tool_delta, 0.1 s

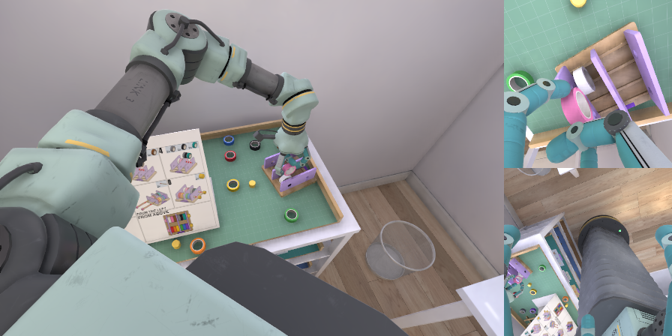R 440 143 30, 0 100 0, -58 0 -82, 142, tips 0 -82 147, 71 41 147, -71 41 147. L 105 570 461, 1 100 -1, -45 1 89, 44, tips 0 -29 102, 28 -13 147, -27 -14 147. Base. Head 29 52. Camera 686, 0 79 62, 100 0 0

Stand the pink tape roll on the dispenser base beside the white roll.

R499499500500500500500i500500500m500500500 L500522515499500500497t500500500i498501499m502501499 E500500
